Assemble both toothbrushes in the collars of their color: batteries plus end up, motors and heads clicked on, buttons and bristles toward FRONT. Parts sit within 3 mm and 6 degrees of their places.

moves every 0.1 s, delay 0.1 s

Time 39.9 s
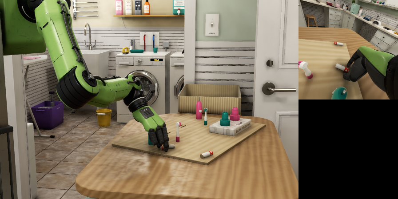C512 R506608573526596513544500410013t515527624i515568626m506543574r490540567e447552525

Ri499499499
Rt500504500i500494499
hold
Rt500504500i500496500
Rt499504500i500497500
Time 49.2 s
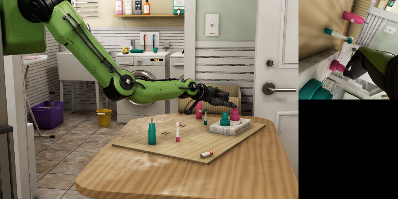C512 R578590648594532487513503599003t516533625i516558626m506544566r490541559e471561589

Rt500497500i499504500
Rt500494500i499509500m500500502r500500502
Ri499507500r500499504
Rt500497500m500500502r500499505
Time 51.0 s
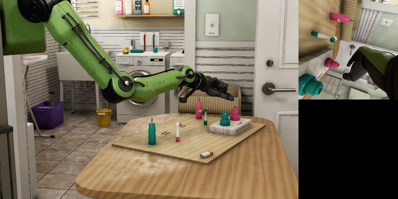C512 R574581643588543482522497598015t515526625i515567626m507543574r490540566e471561583

R497496472507514512500
R496499471506514511500
R496500471506514510500
R496501470506515510500
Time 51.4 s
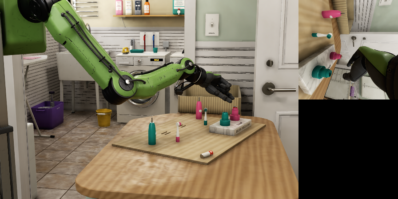C512 R571581631574560472541492591015t515526625i515567626m507543574r490540566e472560575

R496501470506516510500
R496501471506516509500
R495502471505517508500
R494503471505517508500
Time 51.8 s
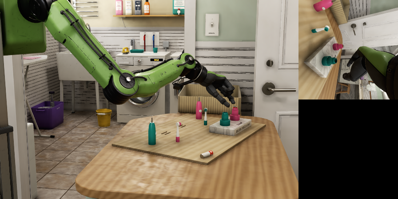C512 R569582618558573463562491578015t515526625i515567626m507543574r490540566e473558568

R494502472505517507500
R494503472504517506500
R494503473504518506500
R494503473504518505500
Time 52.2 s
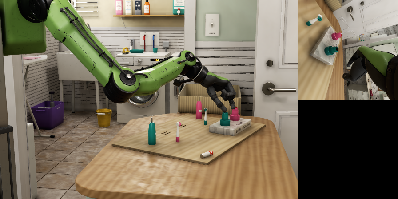C512 R565584606539581456580493559015t515526625i515567626m507543574r490540566e474556562

R493504473503518505500
R493504473503519504500
R493504474503519504500
R492504475502519503500
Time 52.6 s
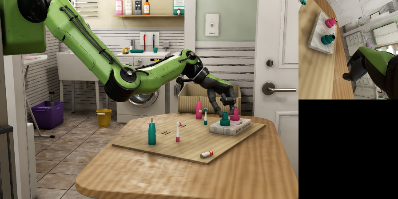C512 R561586595521586453594496535015t515526625i515567626m507543574r490540566e475554558

R492504475502519503500
R492504475502519502500
R491505476501519502500
R491505476501519502500
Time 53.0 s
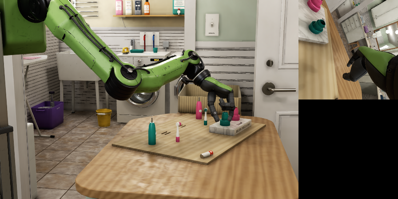C512 R557588584504588453600499507015t515526625i515567626m507543574r490540566e476552555

R492505477500519501500
R492505477500519501500
R491505478500519501500
R491506478499519500500
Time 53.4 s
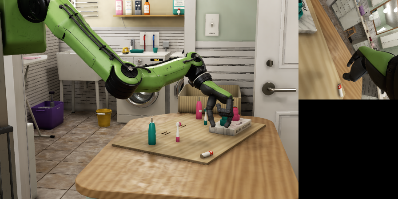C512 R552590574489589455598501479015t515526625i515567626m507543574r490540566e476551554

R491507479499519500500
R491508479499519500500
R491508481499518500500
R492510483499517499500
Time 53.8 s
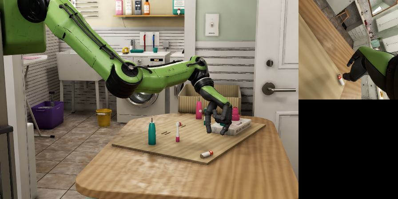C512 R548594566477588459588501452015t515526625i515567626m507543574r490540566e477550553

R493511487500516499500
R494511490500514499500
R496510493500510500500
R497509495500507500500
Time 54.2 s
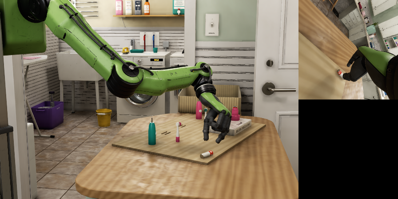C512 R544598560469589466574500432015t515526625i515567626m507543574r490540566e477550555

R498505498500504500500
R499502499
hold
R500500500500500499500
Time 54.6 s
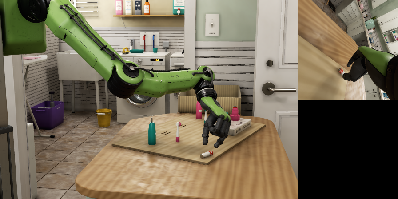C512 R543601559466589468569500427015t515526625i515567626m507543574r490540566e478551556

hold
R500500500500500500500
hold
hold
R499508502501500499500
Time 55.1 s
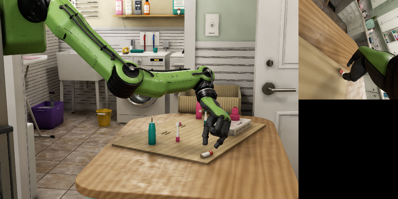C512 R543601559467589468569500427015t515526625i515567626m507543574r490540566e477551556

R498515502502500498500
R498517501502500498500
R500514500502500498500
R500509500
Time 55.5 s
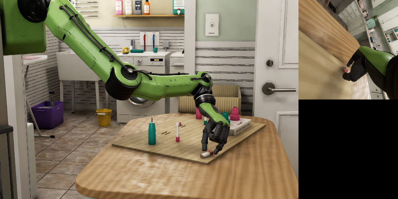C512 R543607559469590471569500427015t515526625i515567626m507543574r490540566e476552556

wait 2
Rt501501500
Rt501506500i501495500
Rt501507500i501494500
Ri501493500
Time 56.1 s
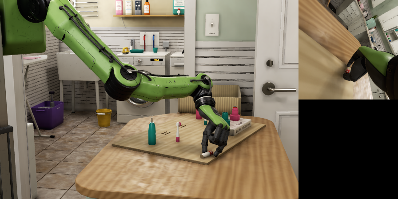C512 R543608559469591471569500427014t514526625i515568626m507543574r490540566e476553556

Rt501507499i501492499
Rt500506499i501491499
Rt500505500i501491499
Rt500504500i501491499
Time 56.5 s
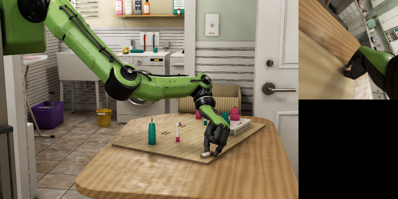C512 R543608559470591471569500427004t515535624i515564626m507543574r490540566e476553556

Rt500504500i501490499
Rt500502499i501492498
Rt501506497i502488496m500500498r500500498
Rt502510496i503484494m500500497r500500497
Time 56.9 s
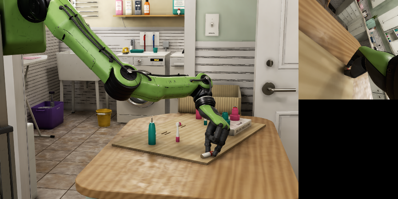C512 R543607559470591471569500427001t515537625i515562627m507543574r490540566e476553556

Rt502512496
R499501502m500500497r500500497
R499493503499500500500m500500497r500500497
R500485506m500500497
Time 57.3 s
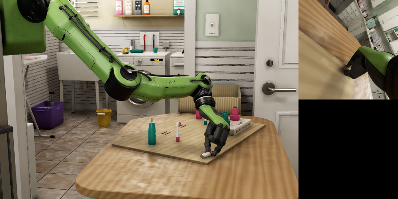C512 R543607559470591471569500427000t515537624i516560626m507544571r490540563e476553556

R501481517502498498500t500507498i501490497m500500497r500500497
R502481531505496495500t500505499i500493498m500500497
R501485543509494494500r500501498
R501488550511494494500t501507498i501494498
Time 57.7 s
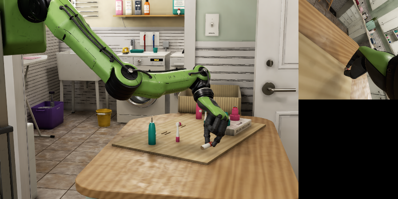C512 R544601566474593473571499429001t515536624i516560626m507544567r490540559e476552556

R500491554512494495500r500501500
R500493554513493495500
R500493554514493494500
R499493554514494494500
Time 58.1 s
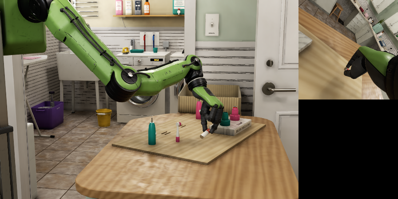C512 R545597589484598487578504437001t515536624i516560626m507544566r490541558e475556564

R498493554514494495500
R497494554514494495500
R497493554514494495500
R497493553514494495500
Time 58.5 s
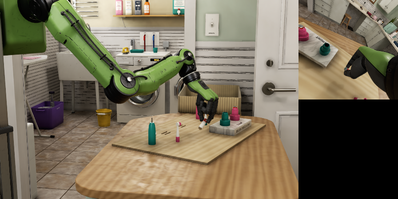C512 R546594612493600506583509446001t515536624i516560626m507544566r490542558e474559573

R497493550514494495500
R497494545513494495500
R497494537511495496500
R497496529508497497500
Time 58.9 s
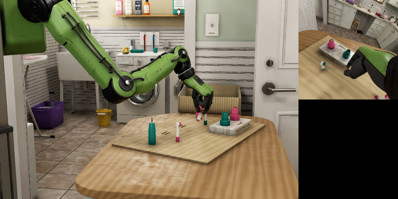C512 R545591634499597526589512456001t515536624i516560626m507544566r490542558e471561583

R498498516505498499500
R499499506
R500500501
hold
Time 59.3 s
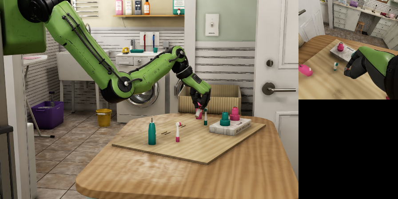C512 R545589642501594533591513460001t515536624i516560626m507544566r490542558e470562586

B500500499
B500500490
B500500474
R500500498500500500500 B500500456
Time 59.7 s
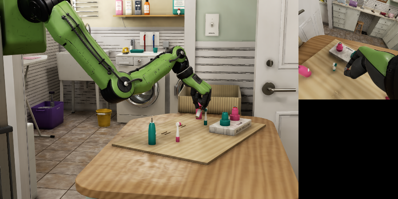C512 R546589639502594533590513458001t515536624i516560626m507544566r490542558e470562586

B500500442
R500500498 B500500435
B500500435
B500500441
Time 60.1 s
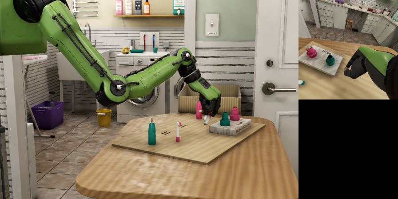C512 R551589609507594532581513443001t515536624i516560626m507544566r490542558e467562571

B500500453
B500500469
R500499501 B499500486
B495500487
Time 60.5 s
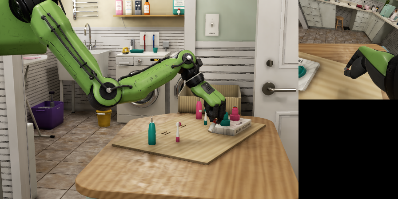C512 R551590587511594531573513433001t515536624i516560626m507544566r490542558e462562558

B488500473
B481501456
B478501448
B480501452
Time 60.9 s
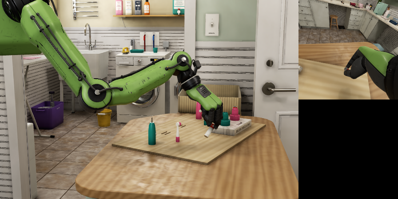C512 R544589569514595529567513427001t515536624i516560626m507544566r490542558e455562549

B486501466
hold
R503502503t502508498m500500501r500500501
hold
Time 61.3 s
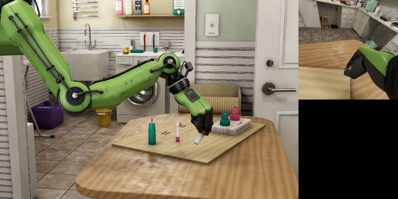C512 R536589552517594529561513422001t515536624i516560626m507544566r490542559e444562539

R500500500t502507498
hold
hold
hold
